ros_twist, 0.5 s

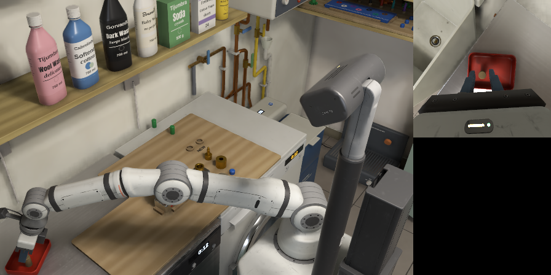R 663 581 60, 28 26 -92, 68 -74 0, 32. Base. Camera -306 886 1147, 51 -61 -61, -77 -64 0

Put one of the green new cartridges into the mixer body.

twist: {linear: {x: 0.028, y: -0.159, z: 0.045}, angular: {x: -0.05, y: 0.08, z: -0.23}}
gripper: {position: 0.036}
cmd_vel: {linear: {x: 0.000, y: 0.000}, angular: {z: 0.000}}
